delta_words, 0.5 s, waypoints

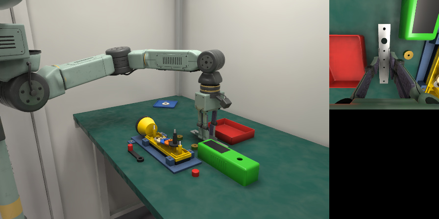R 143 341 765, 0 100 -1, -84 0 -54, 25. Base. Camera 376, 0 31 95, 100 2 0

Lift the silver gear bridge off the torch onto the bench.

R left 1 down 14 tipaway 0 open 14 B500500500
